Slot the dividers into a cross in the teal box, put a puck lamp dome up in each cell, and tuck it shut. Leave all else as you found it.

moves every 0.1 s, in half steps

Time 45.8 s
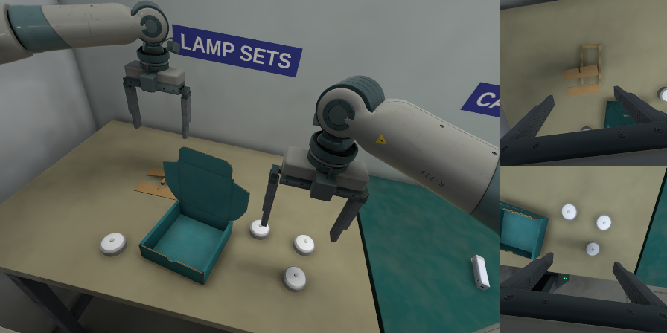C539 R535599328500600500598500483128e594547269 L448598401500600500599500483128e372544364

R498498499 L497498498
L500506500501488498500
L505520503500470497500
L510538510498446496500
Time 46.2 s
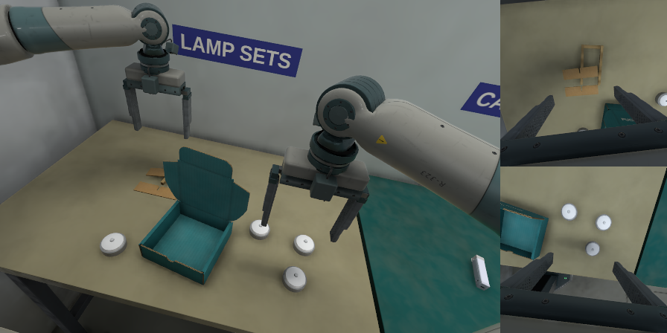C539 R535599328500600500598500483128e594547269 L448600401501600500600499492128e372544364

L514550512496428492460
L517558514496416492460e503520510
R497498498 L517564514494410491460e503518510
L515564513493408493464
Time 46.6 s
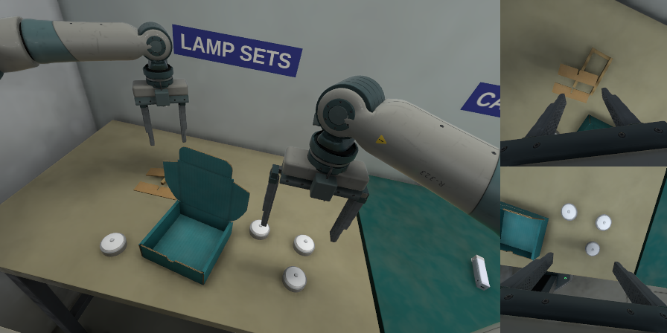C539 R535599328500600500598500483128e594547269 L451609404505600498592496538061e372547366

L516566512491406491500
L515566510490406493500
L512566511490406493500
L510566507487408494500e499522509
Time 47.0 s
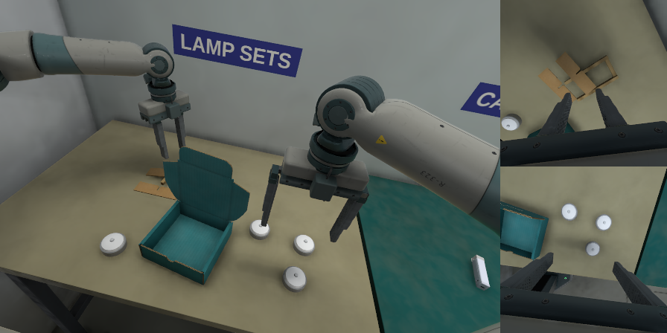C539 R535599328500600500598500483128e594547269 L454620406510599497560497580052e372551367

L508568506487408494500e497520508
L506560502487418494500e495516507
L502548501491432496500
L500530500492454497500
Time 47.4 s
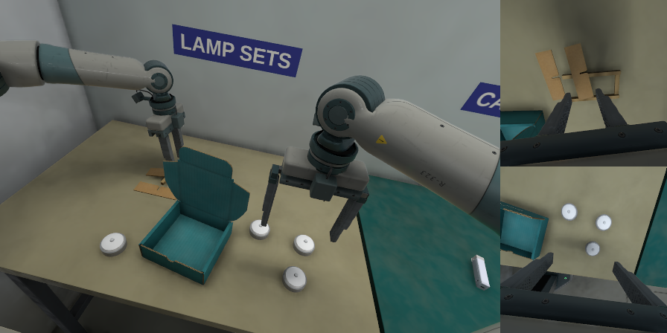C539 R535599328500600500598500483128e594547269 L455630407515599496520501598052e371553368

hold
hold
hold
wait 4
L495498497
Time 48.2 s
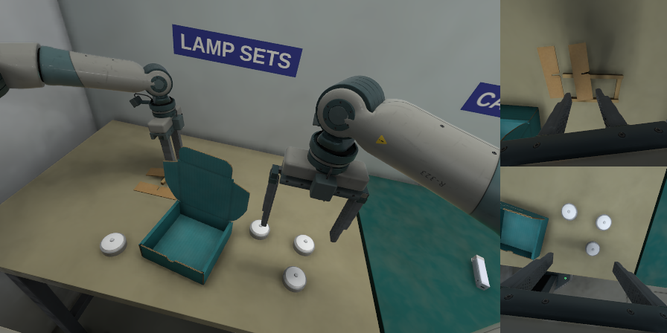C539 R535599328500600500598500483128e594547269 L455631407515599495513503599052e371554369

hold
hold
hold
L500502497503500500500
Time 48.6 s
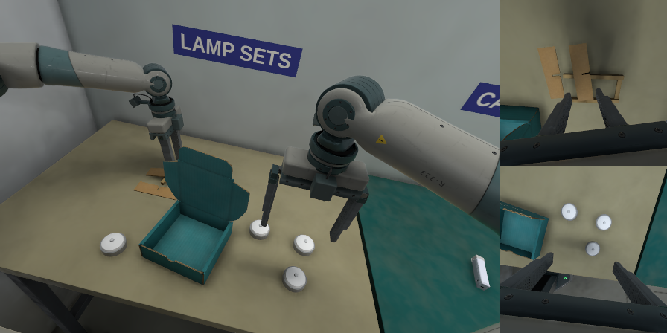C539 R535599328500600500598500483128e594547269 L455631407515599495513503599052e371554368

L504528498504500501500
L510554497508500503500
L511564498506500502500
L510556497
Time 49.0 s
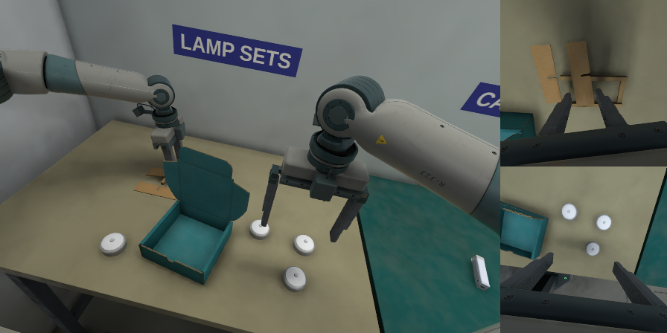C539 R535599328500600500598500483128e594547269 L457639407514599498513500599052e372556369

L504534498503500500500
L500518497
hold
hold
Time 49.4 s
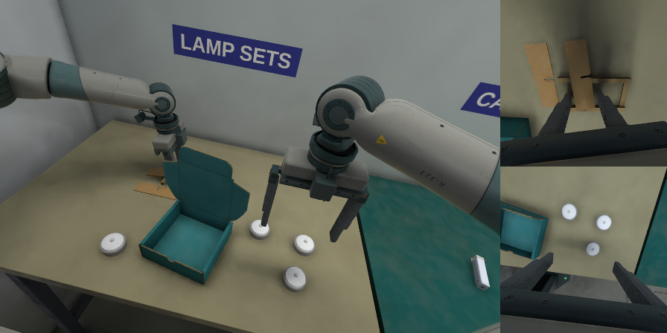C539 R535599328500600500598500483128e594547269 L457643406514599499513499599052e372558370

hold
L498498499500500500483
hold
hold
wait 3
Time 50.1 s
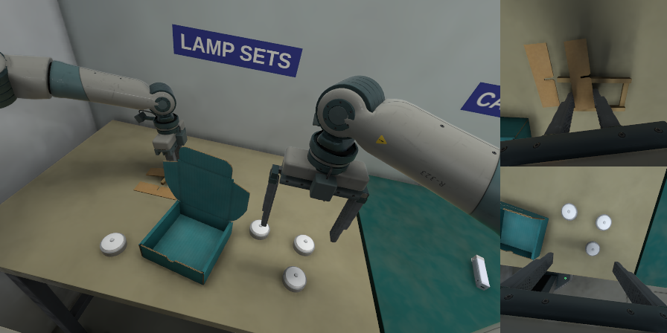C539 R535599328500600500598500483128e594547269 L457643406514599499513499599039e372558370

R485496531502500511500 L498480499
R471494565505500523500 L498460499501504498500
R455492605508500537500 L504440501503528490500e485488494
R444490630509500546460 L511432505507554480500e472502497
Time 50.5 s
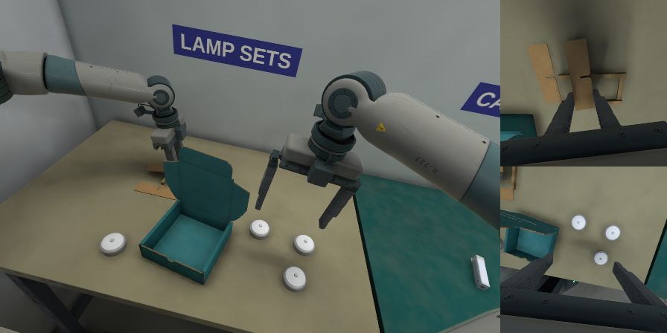C539 R530599339486599502598514483124e594548273 L458637407517599499520498598039e372556370

R437490644510500551460 L519428511511574474500e467518501
R434488652511500554460e483524579 L524430517515582469500e471530506
R434486654511500557460e481530582 L533434523519584467500e481538509
R436486656511502557460e477536587 L536436528522584466500e492540511
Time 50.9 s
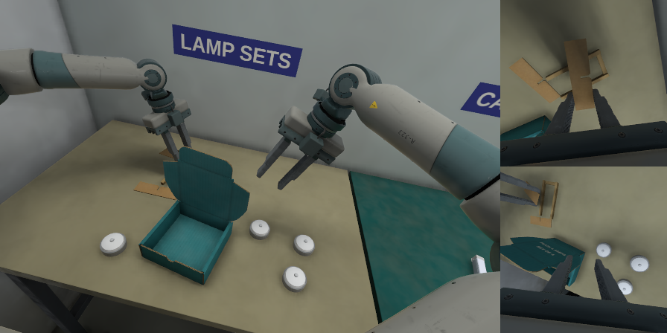C539 R520597364457590506589543485034e591551285 L462626410532595496560483578039e367559370

R434484654511502557476e474544592 L540440531527582465500
R434484654512502555500e469550598 L543442533530580465500
R435484653512502553500e460552604 L544444534534580466500
R435486653511502547500 L544444534538578463500
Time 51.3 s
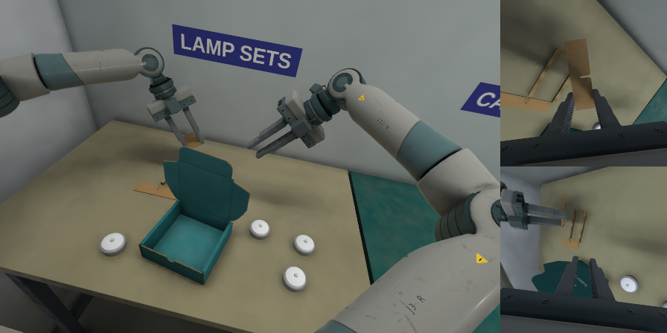C539 R510595389432573511572569487024e586558301 L470616415547588492582459540039e367566372

R438490652508502533500 L544446534541576463500
R438494650 L542448535541572463500
R436498648e383514630 L535456530538560468500
R434502644e364510629 L527466524530544475500
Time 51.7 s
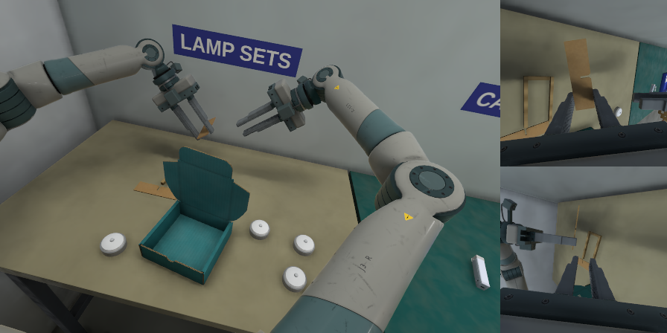C539 R501594414425565512564576489024e573563320 L476609421560579489579439497039e371572374

R433508632 L515478513519526484500
R433514619
R433520597 L503494500
R437526571 L501496498503502500500
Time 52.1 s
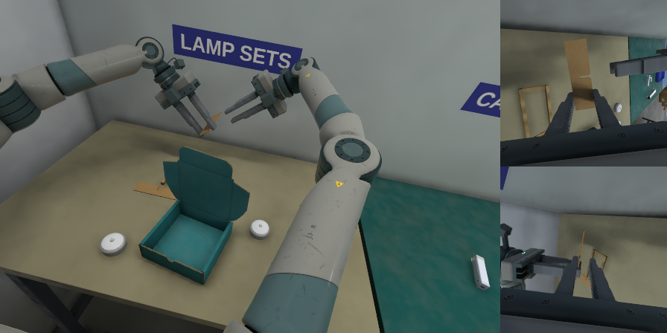C539 R491597433425564513563576489024e551566339 L478607422564576489575436487039e373574374

R450524543 L500498497
R471514521
hold
hold
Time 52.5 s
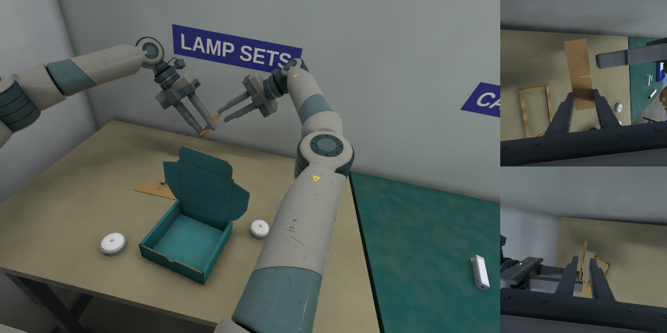C539 R487600438425565513564576489024e541569344 L478607422563577489575436486039e373574374

hold
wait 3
R497496493
R496496492
hold
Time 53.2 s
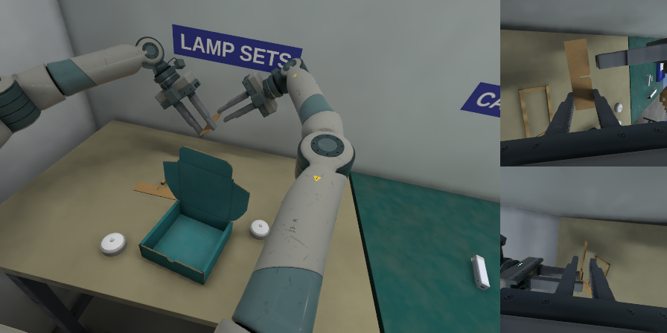C539 R486600438425565513564576489024e542568344 L478607422563577489575436486039e373574374

hold
hold
R481516499499502502500
R464532502
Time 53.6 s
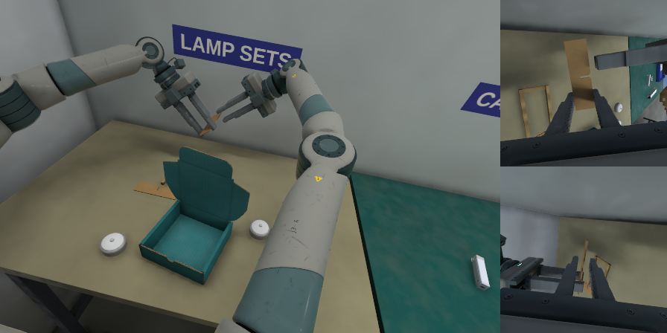C539 R485601438425564513563577488024e542569344 L478607422563577489575436486039e373574374

R455540505499502502500
R458534504
R469522502
hold
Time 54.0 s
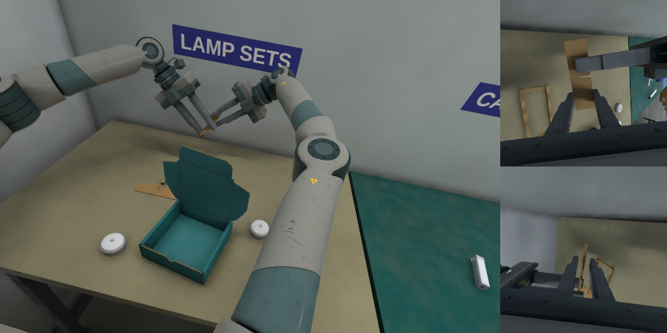C539 R479606439424564513563577488024e541572345 L478607422563577489575436486039e373574374

R492504497
hold
hold
R500498497502500501476
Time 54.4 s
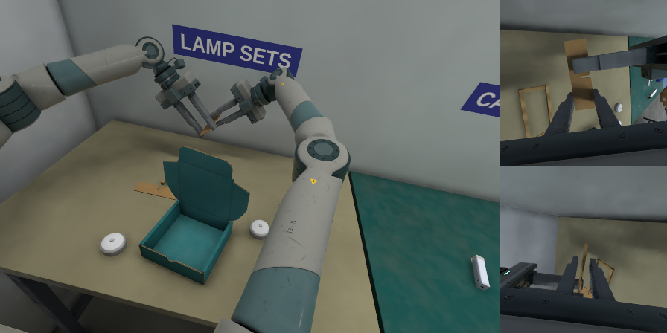C539 R478607439424564514563577488024e541572345 L478607422563577489575436486039e373574374

hold
R498498496
R498498496500500500500
hold
hold
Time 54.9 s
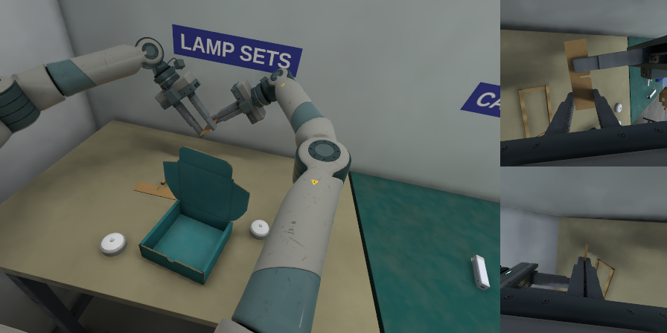C539 R478607439424563514562578487002e542572345 L478607422564576489575435486039e373574374

hold
L500498497500500500513
hold
hold
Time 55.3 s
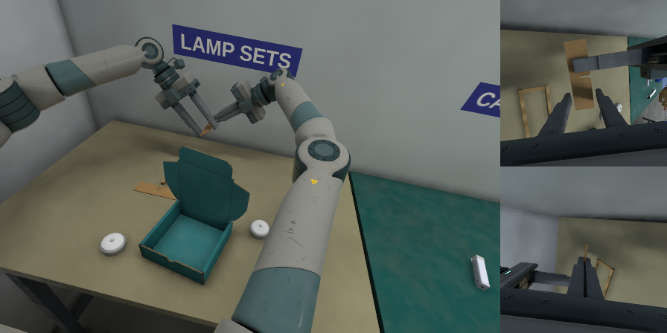C539 R478607439424563514562577488002e541572345 L478607422564576489575435486052e372574374

hold
L490488500499500502506
L473468503
L449456496511512505500
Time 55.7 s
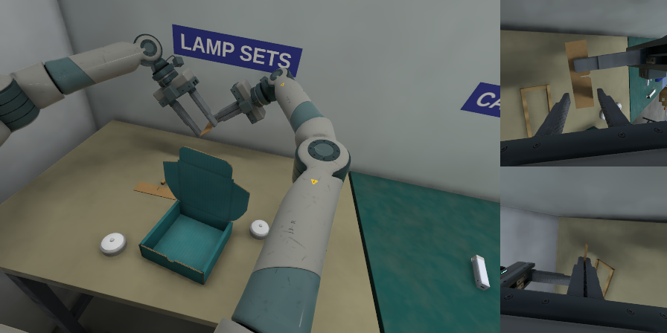C539 R478607439424563514562577488002e541572345 L476605423563577489576436487058e372574374

L422462479528532513500e463466491
L408484457543552523500e449464486
L404512439549566528500e440474484
R501500496492506501500 L408534429548572529494e443484487
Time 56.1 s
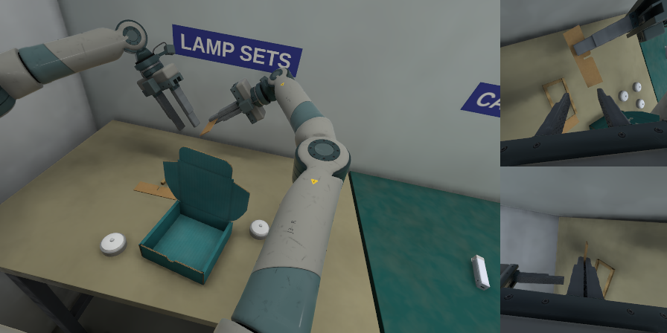C539 R478607439424563514562577488002e541572345 L462603416551585492573451452058e364568372

R502502494478518504500 L410550426544576531500
R503504490462532505500 L414558424541578532500
R505506486448544507500e507490493 L418564422537580534500
R506506485439552510500 L421568422533582533500
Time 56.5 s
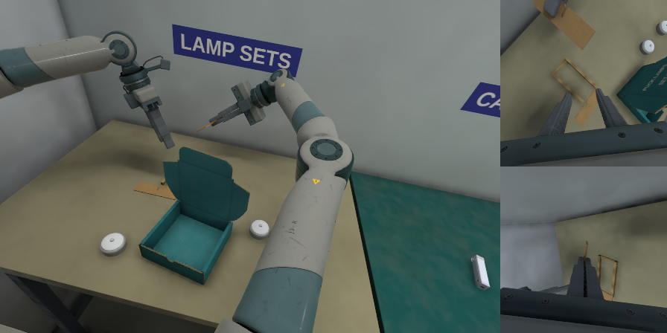C539 R478608438424564514555574460002e543571344 L448612404532595495550479416052e353568370

R506506485435556512500 L425570427527584534500
R506506485433556511500 L428578432523584536500
R506506485433556511500 L435586439519586536500e493520503
R506508485433556511500 L448586453513578534500e505520506
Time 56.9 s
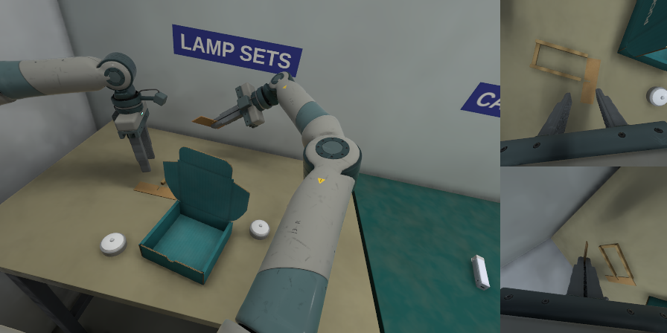C539 R479609436424564514535557426002e545569342 L438624395514599498513496401052e349570369

R504508483432558513500 L463574469509564529500
R506508485431558510500 L480552483505544521500
R506508485430558512500e501486496 L491528491
R505506486439552510500
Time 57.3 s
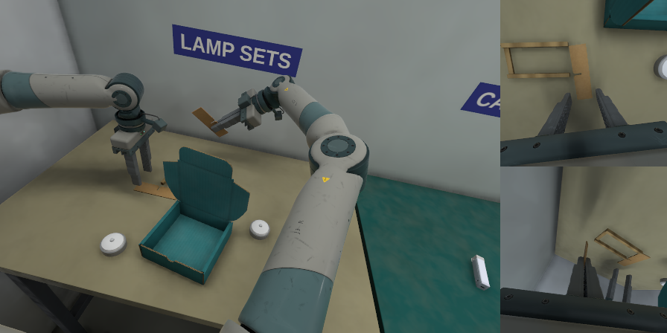C539 R480611434424564513504524403002e547566341 L433634391500600500483500401052e351572370

R504504488450542508500 L500502497
R503502490467528506500
R502500494480516503500
hold
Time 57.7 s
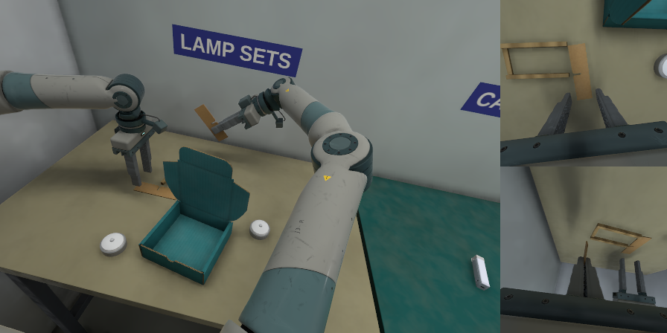C539 R481611432424564513484501401002e548564339 L433635391500600500482500402052e351573370

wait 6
L501498498
hold
hold
L498526499
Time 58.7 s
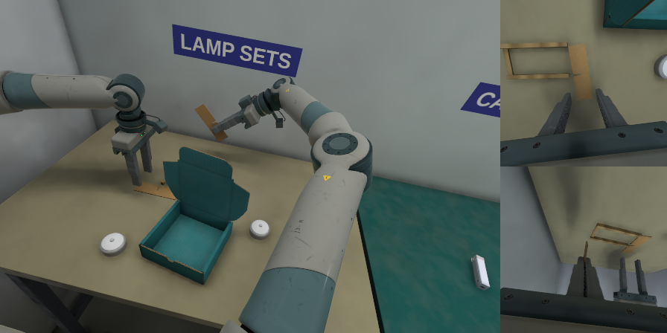C539 R481611433424564513483500402002e548564339 L433635391500600500482500402052e351573370

L498552499
L498566499
L498556499
L500536497
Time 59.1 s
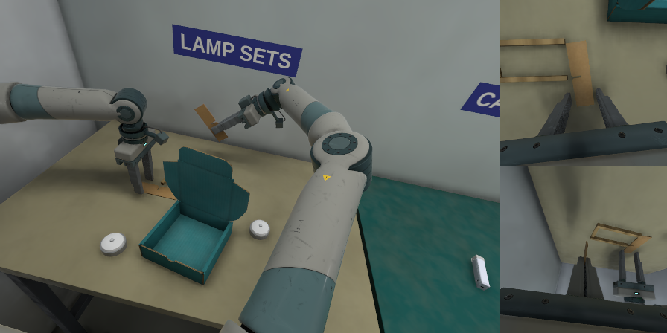C539 R481612433424564513483500402002e548564339 L433644391500600500482500402052e351578371

L500518497
hold
hold
L501498498500500500483
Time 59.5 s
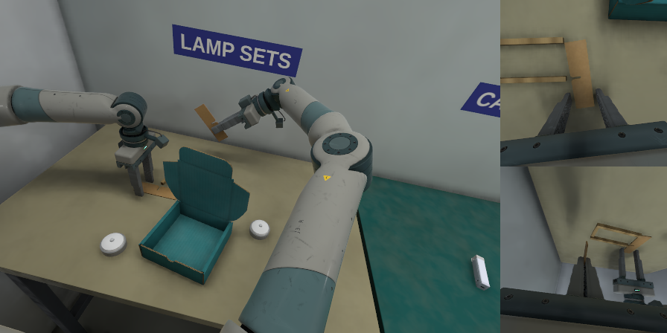C539 R481611433424564513483500401002e548564339 L433646391500600500482500402050e350579371

L501500498
hold
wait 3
L500480497
L502458497500496497500
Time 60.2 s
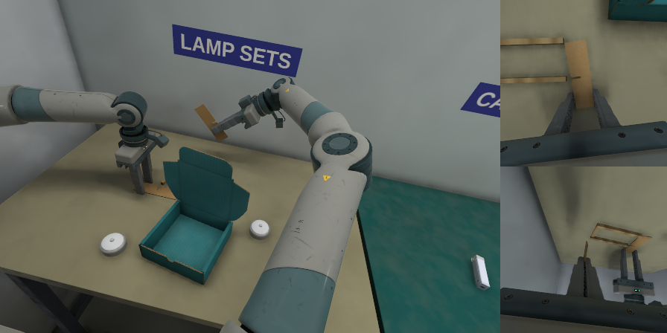C539 R481612433424564513483500402002e548564340 L433645391500600500482500402039e351579371

L520420497498476489500e502460494
L541392497495454479500
L564376499491436474500
L580374501486430471500
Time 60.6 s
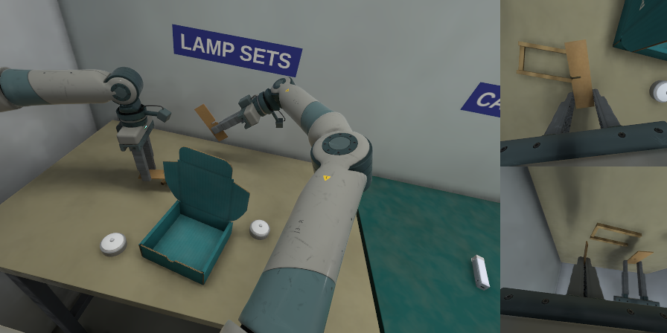C539 R481611432424564513483500401002e548564339 L440628391511599498507497400039e351572370

L591376506482428470500
L597380512480428469500e542458500
L601384520476428471500e549458500
L604390530475428470500e558460502
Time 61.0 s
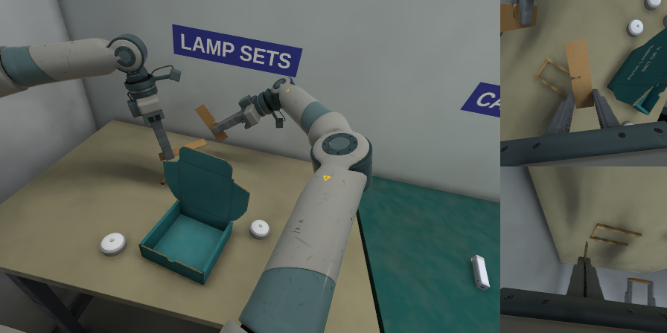C539 R481611433424564513483500401002e548564339 L456609394528596495545482413039e357564370

L606396544469430471500
L607406557466432471500
L604420574464432472500
L601438586463434473500
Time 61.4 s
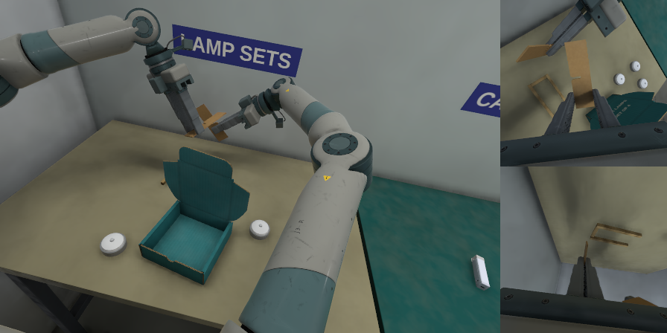C539 R481611433424564513483500402002e548564339 L471595402543590491567461437039e370560370

L591472599460436474500
L579504603460438474500
L554532583465448477500e554546517
L531546554471460482500
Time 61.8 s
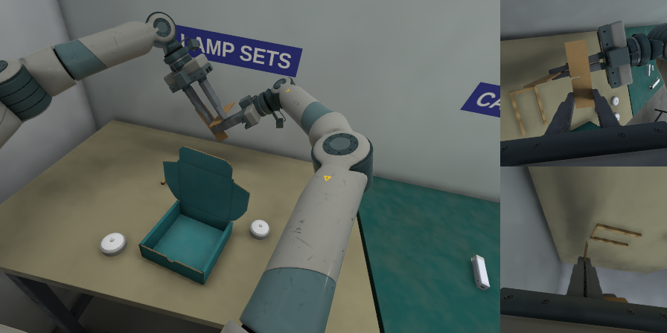C539 R481612433424564513483500402002e548564339 L486594419560579489576439477039e383565373

L511536525483476490500
hold
L499506502
L498502499
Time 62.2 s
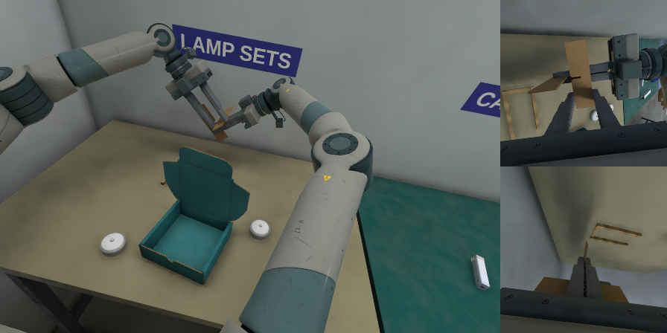C539 R481611432424564513483500401002e548564339 L487598421563577489575436487039e382568373

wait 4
L498498496
hold
hold
hold
L494500498501500498500
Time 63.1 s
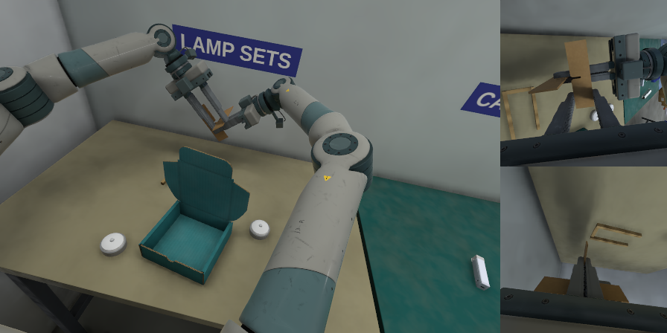C539 R481611433424564513483500401002e548564339 L487598421563577489576436487039e382568374

L488502499
L484506501500498497500
L482510502
L482512502
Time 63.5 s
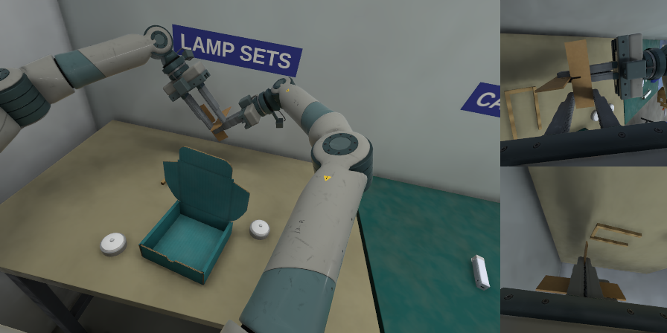C539 R481611433424564513483500401002e548564339 L485599421564576489575435487039e380570374

L480514500
L474518501
L472520502
L469524502500500500500
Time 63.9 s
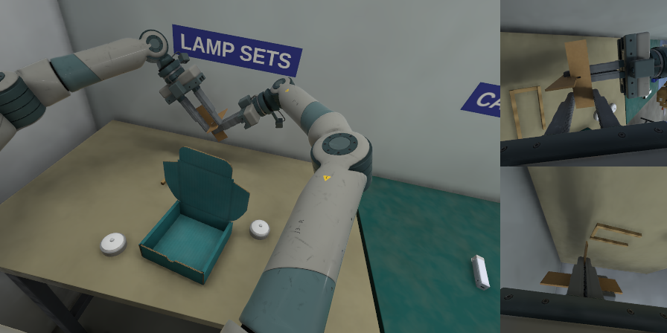C539 R481612433424564513483500401002e548564340 L482602422565576489575435487039e376572374

L469524502
L473520503
L477516501
hold
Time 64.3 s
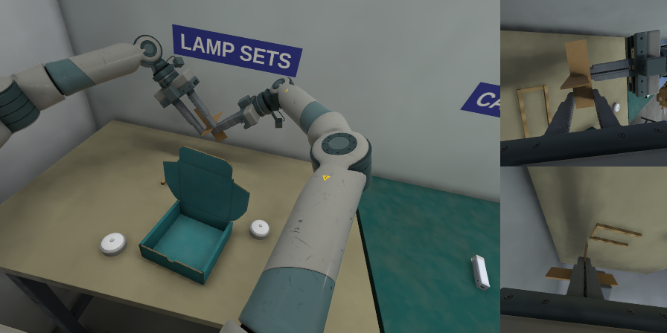C539 R480612433424564513483500401002e548564340 L478605423565575489574434487039e372575374

hold
hold
hold
L496500499500500503513
hold
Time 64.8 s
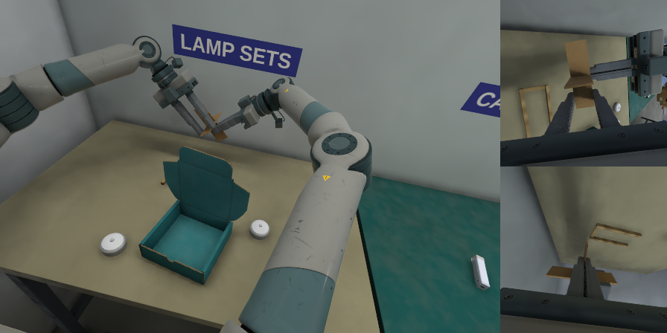C539 R481612432424564513483500401002e548564340 L477606423565575489574434487040e372575374

hold
hold
L497496498500498500506
L482478502
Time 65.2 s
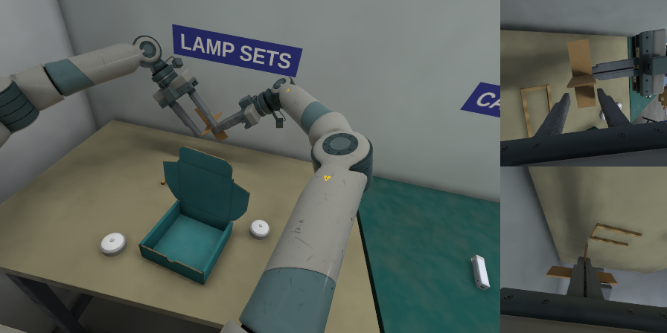C539 R481611433424564513483500402002e548564339 L477606423564576489575435486058e372575374

L462456505500500500512
L438426508e480468490
R498492496502498497500 L420410509500500503500e479450488
R499468494513490492500 L403414512504500522500e501426481
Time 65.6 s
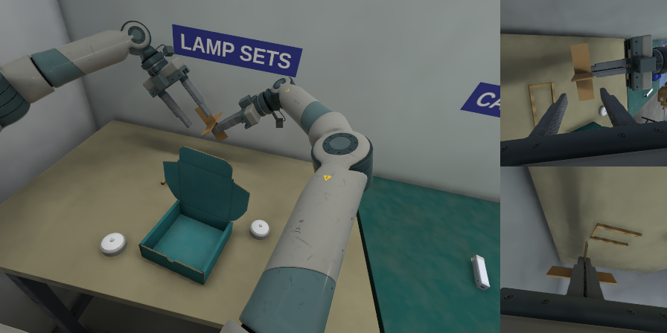C539 R481611433424564513483500401002e548564339 L469597424564576489575435487070e368570373

R499436492523478485500 L386432515507500545500e529408476
R498398479535464478500 L372452517510500561500
R498374464544454473500 L361468519512500570504
R496366448549446469500 L353482520512500573500
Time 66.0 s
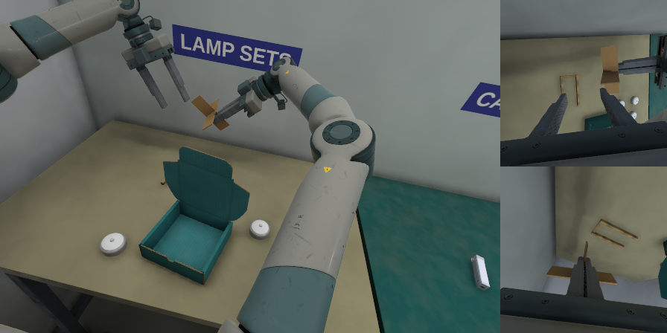C539 R481601431428569512497514401002e545556338 L452589427545589493588454485070e371555369

R492366433549442469500e479410468 L353488520511500571500
R488374417548440468500 L375492517510500561500
R486384402545438468500 L403494512507498549500
R484398388542436469500 L441496507505500531500
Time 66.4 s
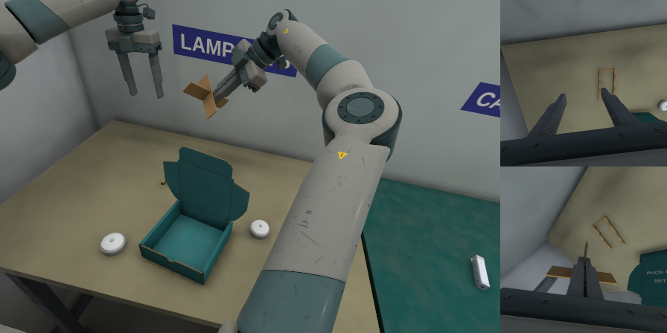C539 R479577418439579511536540416002e544540330 L428587431508600499598492483074e376548366

R482410377539436469500 L472498502503500517500
R480428366538434471500e520434433 L488500499
R478444359536432469500e524440431
R478466352534430470500e528450434
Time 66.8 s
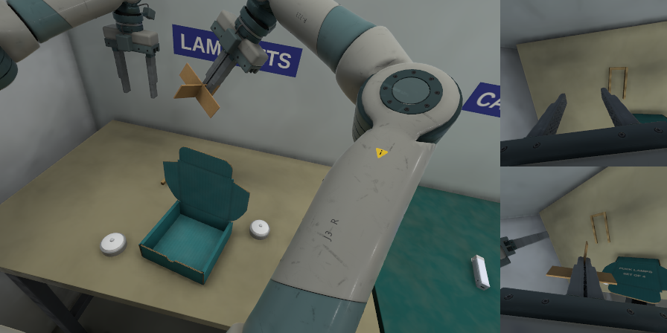C539 R476565398450586510570547446002e548528318 L425587432500600500598500483074e378547366

R476484348531428470500e529462439
R476508348528428471500e531474446
R477530349525428471500e531484456
R480554356523426472500e528494468
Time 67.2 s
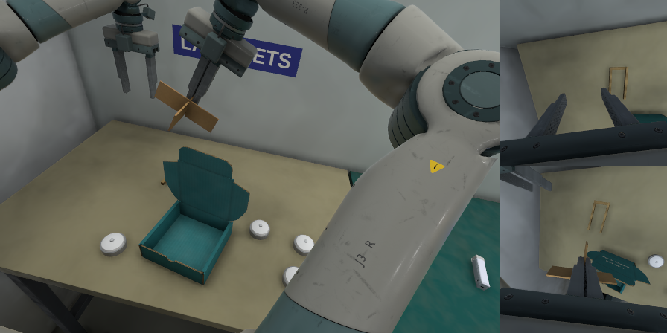C539 R472564374462592508591539487002e554522308 L425587432500600500598500483074e378547366

R481572364520426472500e524502480
R484592378517424473500e518512496
R486608392516424474500e512518511
R490624407514422473500e505528528
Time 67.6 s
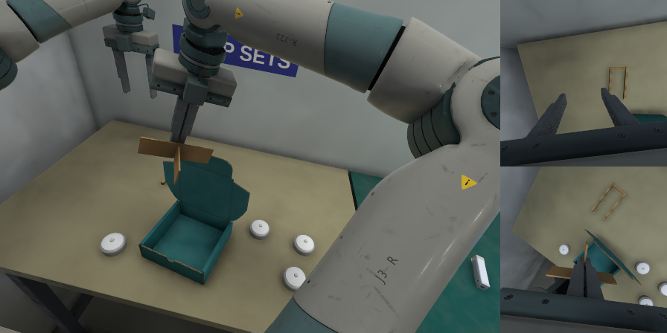C539 R469578353474597505592523530002e557523305 L425587432500600500598500483074e378547366

R493634424511422474500e496534544
R497642442509422474500e485542558
R502646460506422475500e478548568
R506648477503422475500e473558579
